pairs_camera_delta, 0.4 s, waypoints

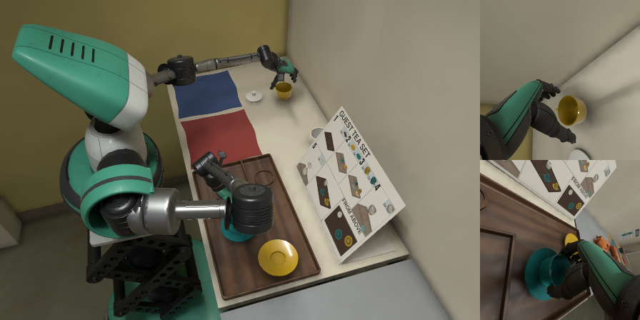R -6 185 1273, -3 82 57, 95 20 -24, 67, tips 15 7 124, 21 88 126, 5 89 125, -13 84 122, -28 86 109. L 186 -330 1687, -6 47 88, -90 35 -25, 94, tips 15 7 124, 21 -102 126, 4 -101 125, -13 -102 121, -27 -98 106. Base. Camera 1142, -5 -66 -75

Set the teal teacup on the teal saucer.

R: position x=+0 y=+0 z=+0 grip=+7 thumb thumb_x=+0 thumb_y=-4 thumb_z=+0 index index_x=+0 index_y=+5 index_z=+0 middle middle_x=+0 middle_y=+4 middle_z=+0 ring ring_x=+0 ring_y=+5 ring_z=+0 little little_x=+0 little_y=+5 little_z=+0 | L: position x=+6 y=+19 z=+25 grip=+1 thumb thumb_x=+0 thumb_y=+0 thumb_z=+0 index index_x=+0 index_y=+1 index_z=+0 middle middle_x=+0 middle_y=+0 middle_z=+0 ring ring_x=+0 ring_y=-1 ring_z=+0 little little_x=-1 little_y=-4 little_z=-1 | base forward=+0 left=+0 turn_left=+0.0
